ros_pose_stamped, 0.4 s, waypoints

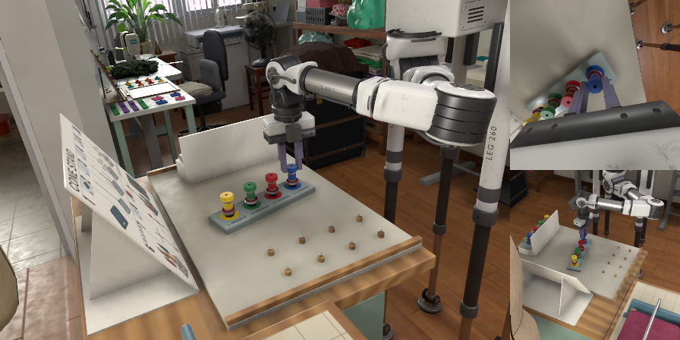R 567 -65 83, 0 0 -100, -96 27 0, 26. Base. Camera 1040 666 501, -41 -80 -44, -86 50 -10
pose: {position: {x: 0.5667, y: -0.0652, z: 0.0831}, orientation: {x: 0.606, y: -0.796, z: 0.000, w: 0.003}}
gripper: {position: 0.0263}
base: {forward: 0.0000, left: 0.0000, turn_left: 0.000}

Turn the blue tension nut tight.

pose: {position: {x: 0.5666, y: -0.0654, z: 0.0833}, orientation: {x: 0.191, y: -0.982, z: -0.001, w: 0.002}}
gripper: {position: 0.0000}
base: {forward: -0.0001, left: 0.0001, turn_left: 0.000}
